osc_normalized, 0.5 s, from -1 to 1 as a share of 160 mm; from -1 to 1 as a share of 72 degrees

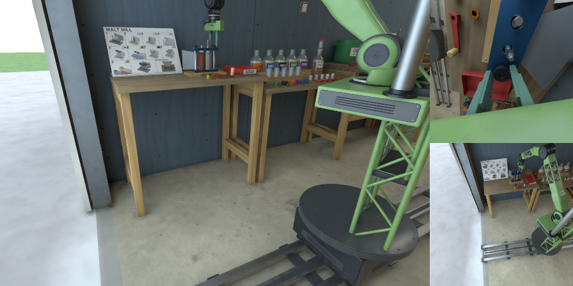R 946 7 964, 0 0 -100, 98 21 0, 33. Base. Camera -192 1126 1018, 65 -65 -40, -70 -71 1

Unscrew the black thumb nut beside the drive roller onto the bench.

[0.000, 0.000, 0.000, 0.000, -0.001, -0.607, 0.36, 0.000, 0.000, 0.000]
